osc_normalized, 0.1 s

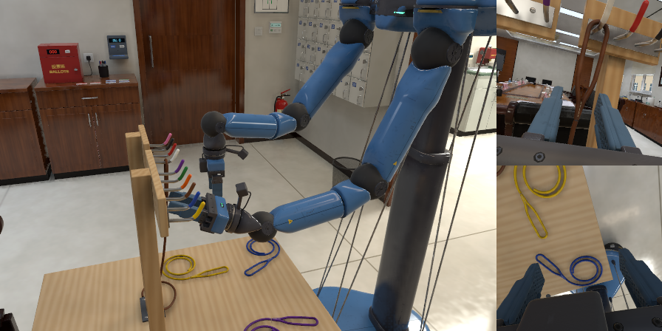R 610 18 221, 0 0 -100, 0 -100 0, 94. L 735 299 354, 92 -4 38, -4 -100 0, 40. Base. Camera 725 1068 773, -19 -90 -40, -98 20 2

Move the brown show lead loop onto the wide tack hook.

[0.000, 0.000, 0.000, 0.000, 0.000, 0.000, -1.00, 0.049, 0.000, -0.006, 0.000, 0.000, 0.000, 0.15, 0.000, 0.000, 0.000]
